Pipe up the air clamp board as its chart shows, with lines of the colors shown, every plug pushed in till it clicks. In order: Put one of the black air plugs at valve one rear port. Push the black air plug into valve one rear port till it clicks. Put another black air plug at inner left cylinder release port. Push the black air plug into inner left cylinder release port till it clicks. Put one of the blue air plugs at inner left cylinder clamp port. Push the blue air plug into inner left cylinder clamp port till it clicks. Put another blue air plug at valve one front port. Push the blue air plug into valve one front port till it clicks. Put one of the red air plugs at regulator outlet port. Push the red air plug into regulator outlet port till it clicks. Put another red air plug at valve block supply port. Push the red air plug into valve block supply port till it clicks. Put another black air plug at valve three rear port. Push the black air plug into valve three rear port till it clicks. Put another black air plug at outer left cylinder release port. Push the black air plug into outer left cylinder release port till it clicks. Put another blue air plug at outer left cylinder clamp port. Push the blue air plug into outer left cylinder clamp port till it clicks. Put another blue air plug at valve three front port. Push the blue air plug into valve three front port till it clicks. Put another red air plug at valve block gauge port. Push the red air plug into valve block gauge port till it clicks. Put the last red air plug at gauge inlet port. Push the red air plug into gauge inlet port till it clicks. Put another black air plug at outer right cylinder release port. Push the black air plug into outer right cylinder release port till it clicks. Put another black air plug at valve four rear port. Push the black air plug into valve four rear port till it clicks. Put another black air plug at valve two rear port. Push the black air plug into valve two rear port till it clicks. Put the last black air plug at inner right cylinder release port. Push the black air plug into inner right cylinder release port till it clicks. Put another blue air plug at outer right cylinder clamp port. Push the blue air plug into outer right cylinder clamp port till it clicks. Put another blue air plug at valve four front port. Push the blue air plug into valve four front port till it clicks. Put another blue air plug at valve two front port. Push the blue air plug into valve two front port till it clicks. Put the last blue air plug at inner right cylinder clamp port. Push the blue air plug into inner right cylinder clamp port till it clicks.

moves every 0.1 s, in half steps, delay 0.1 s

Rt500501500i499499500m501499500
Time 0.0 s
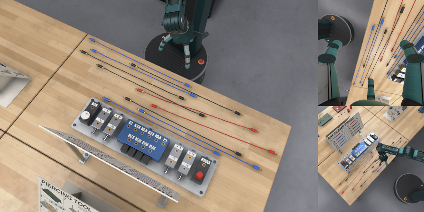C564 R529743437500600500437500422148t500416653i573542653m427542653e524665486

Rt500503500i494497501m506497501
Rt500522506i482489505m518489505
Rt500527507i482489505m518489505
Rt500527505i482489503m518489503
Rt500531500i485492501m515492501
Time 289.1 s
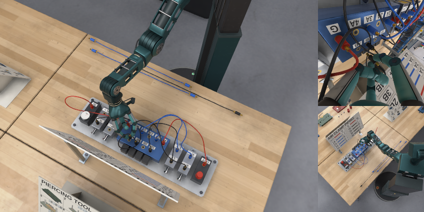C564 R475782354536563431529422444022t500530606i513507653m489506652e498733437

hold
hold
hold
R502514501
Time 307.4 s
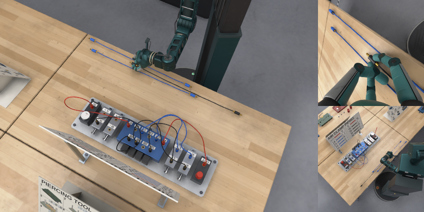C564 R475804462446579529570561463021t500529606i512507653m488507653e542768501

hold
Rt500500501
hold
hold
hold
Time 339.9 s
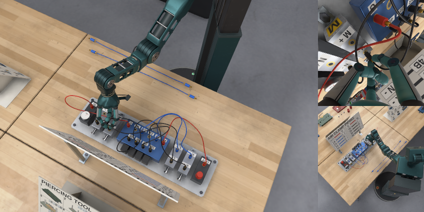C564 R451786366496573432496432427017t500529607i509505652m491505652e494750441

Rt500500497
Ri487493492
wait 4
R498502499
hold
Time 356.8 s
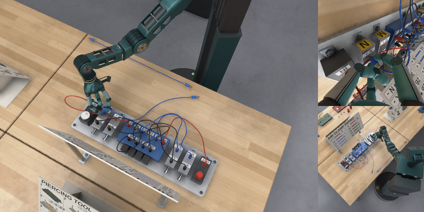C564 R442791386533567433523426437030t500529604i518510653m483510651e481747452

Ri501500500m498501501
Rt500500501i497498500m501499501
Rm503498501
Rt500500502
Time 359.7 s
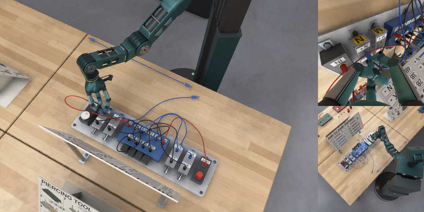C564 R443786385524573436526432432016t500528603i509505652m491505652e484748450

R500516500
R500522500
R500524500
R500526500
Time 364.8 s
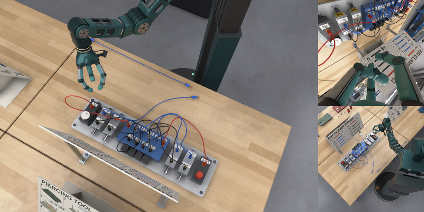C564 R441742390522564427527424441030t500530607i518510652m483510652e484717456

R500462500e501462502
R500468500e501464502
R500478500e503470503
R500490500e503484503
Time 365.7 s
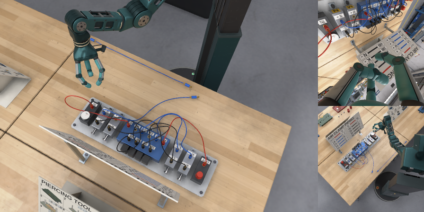C564 R441736390522564427527424441030t500530607i518510652m483510652e484709456

R525516486499508487500
R545534473502514478500
R565548460503522468500
R580556451505528460500
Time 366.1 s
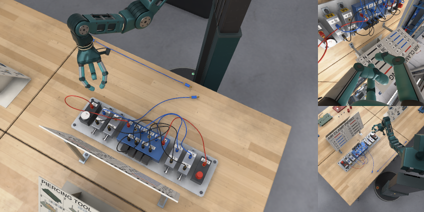C564 R448741386524562425513422439030t500530607i518510652m483510652e488712455

R590558452508532457500
R596558454511532453500
R598554459513534452500
R603550466518534451500
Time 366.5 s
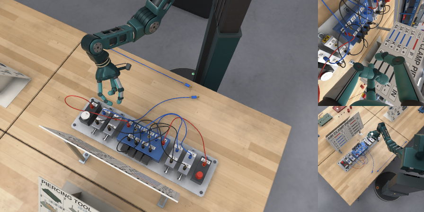C564 R467753375526559423473428436030t500530607i518510652m483510652e497717452

R605546473522534450500
R607542481526534451500
R606538492530534452500
R602536505534534453500
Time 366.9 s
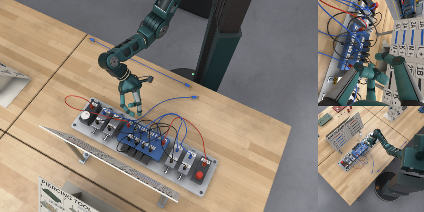C564 R490763370528562427435456438030t500530607i518510652m483510652e506722452

R601534517537532454500
R597538531543528458500
R595542540546526461500
R587548553551522464500
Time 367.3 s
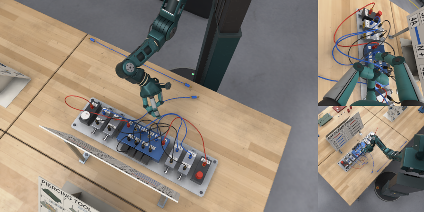C564 R512771375534572440414498449030t500530607i518510652m483510652e515728456

R581552561553518467500
R575556568555514472500
R569558575555510474500
R563558580554508477500
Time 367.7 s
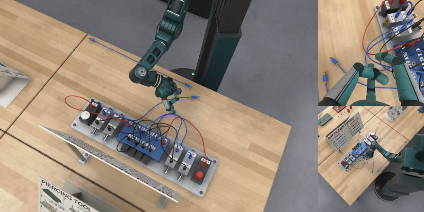C564 R529783389545583466412535467030t500530607i518510652m483510652e521732460

R558556582553508479500
R554552581551506481500
R546544573546504484500
R533530555532502488500
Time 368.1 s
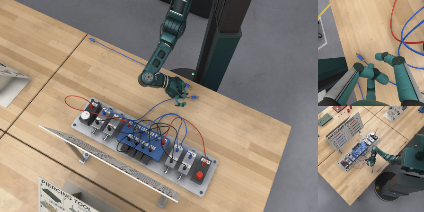C564 R542794407557582495418556489030t500530607i518510652m483510652e523733463

R519518536521500493500
R508508517
R503502505502500499500
hold
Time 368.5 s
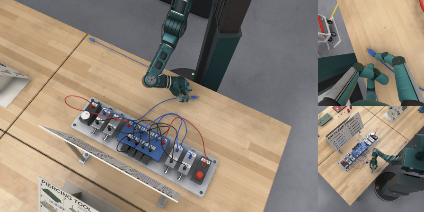C564 R546798414560580506420560497030t500530607i518510652m483510652e524734463

hold
hold
hold
R504506499499500498500
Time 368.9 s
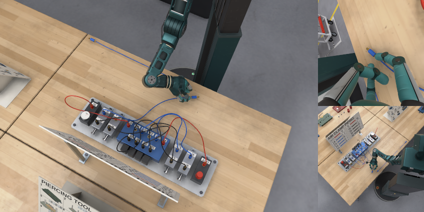C564 R546798414561579506421561498030t500530607i518510652m483510652e524734463

R511514499498498493500
R519522499496498491500
R525526501497498489500
R522524502
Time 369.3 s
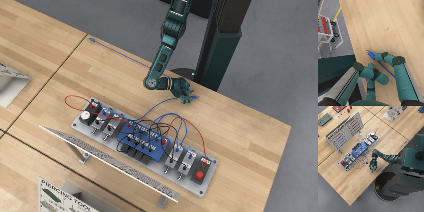C564 R550802414566575505425566495030t500530607i518510652m483510652e522731459

R516516502499498498500
R508510502
R502504501i500500501
Rm499500502
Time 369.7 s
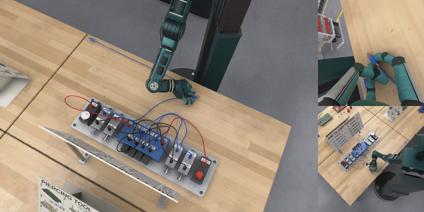C564 R552804414567574505426567494029t500530607i517510652m484509652e522730456

Ri501500502m498501502
Ri502501503m498501503
Rm496502503
Ri492496500m508496500
Ri485492493m514492493
Ri487493493m512493493
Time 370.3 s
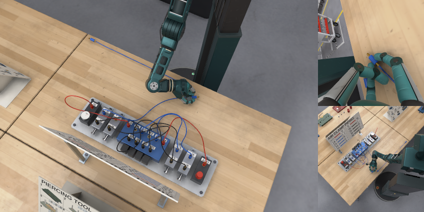C564 R552804414566575505426567494023t500530607i513507654m487508653e522730456

R502502501i490496495m510496495
Ri491496495m510496495
Ri491496496m510496496
Rt500499499i491496496m510496496
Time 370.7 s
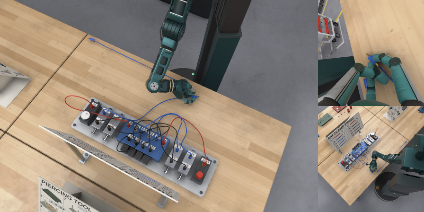C564 R552804414566575505426567494022t500530607i512507653m487507652e522730456

hold
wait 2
R500498500
R500496500
hold
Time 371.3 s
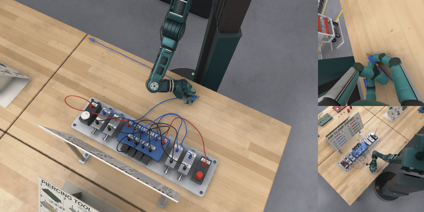C564 R552804414566575505426566494022t500529606i512507653m488507653e522730457

hold
hold
R500498500t500500498i492495497m509495497
Ri484491490m516491490
Rt500500499
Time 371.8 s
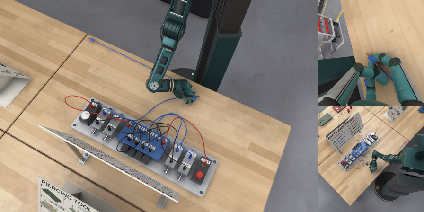C564 R552803414566575505426567494021t500529604i512507653m488507653e522731457

Rt500500501m515491490
hold
Rt500501502i485491491
hold
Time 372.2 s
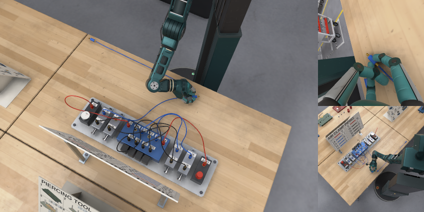C564 R552803414566575505426567494021t500529606i512507653m488507652e522731457

hold
hold
R498486499
R492472498501500504500
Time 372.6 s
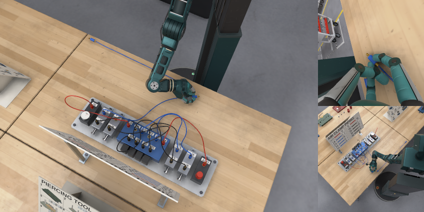C564 R552802414566575505426567494022t500530606i512507653m488507652e523731458

R485460496502502515500
R479452494501502525500
R467450491492502537500
R455452483477504546500
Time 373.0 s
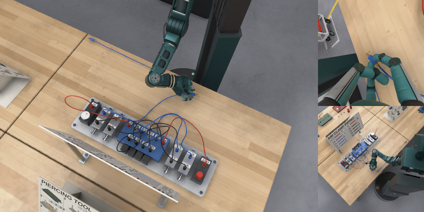C564 R546793413552585503415552495022t500530606i512507653m488507652e528736468

R446456479463500546500
R443464480455492544500
R447472483451484543500
R452474487450480540500
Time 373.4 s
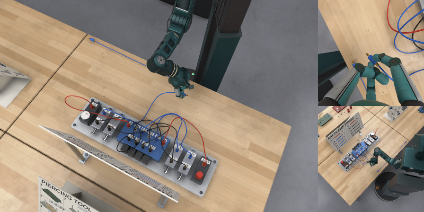C564 R534786408522594476404517479022t500530607i512507653m488507652e532739478

R459474491450474538500
R464476494453468535500
R468476495455462535500
R469474493458458534500
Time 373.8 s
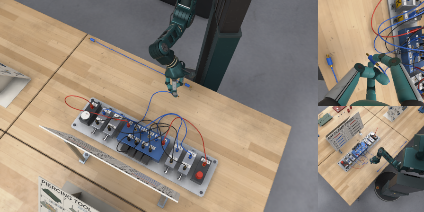C564 R525780406507584446411481458022t500530606i512507653m488507652e536740487

R468474489461456535500
R465474482464456534500
R458474472466452534500
R448474461470450535500
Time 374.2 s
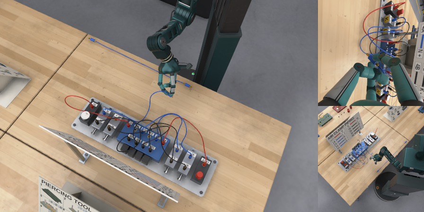C564 R518774401510568428437448442022t500530607i512507653m488507652e535740487

R438474448474448534500
R425476434478448535500
R413482424484448535500
R410490419489448534500
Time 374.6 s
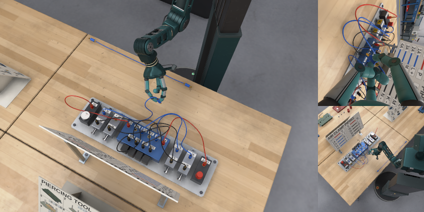C564 R502769388523560423478426436022t500530606i512507653m488507652e524737472

R411506417490452535500
R414524420495454534500
R427546432498462531500
R443562445499472527500
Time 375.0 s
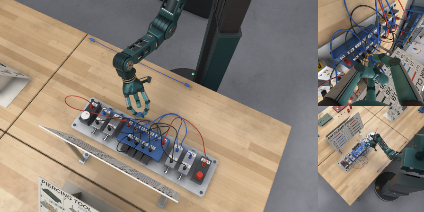C564 R484774371534563430517423439022t500530606i512507653m488507652e508724453

R464564465501482519500
R483550485501492511500
R499532498
R502514501
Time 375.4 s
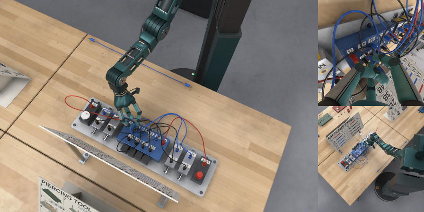C564 R479785367535566433529425441022t500530607i512507653m488507652e503717446

R502504501
R500502500499500502500
hold
hold
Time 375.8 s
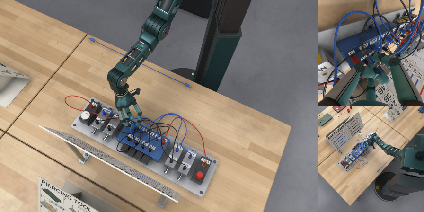C564 R479785367534566433530425441022t500530606i512507653m488507652e503717446

hold
hold
R502504501500502500500
R502510501499502502500
R502514501
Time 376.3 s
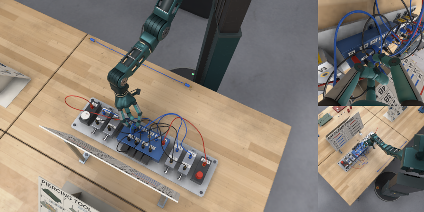C564 R480786367533566433530425441022t500530607i512507653m488507652e504717446

R500512500
R501510498
R500512500
hold
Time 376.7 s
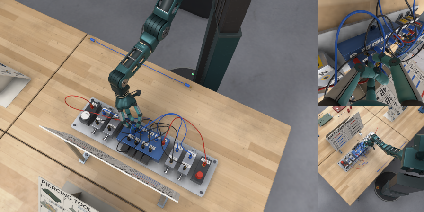C564 R480788367533566433530425441022t500530606i512507653m488507652e503716446

hold
hold
R500506500
R500510500
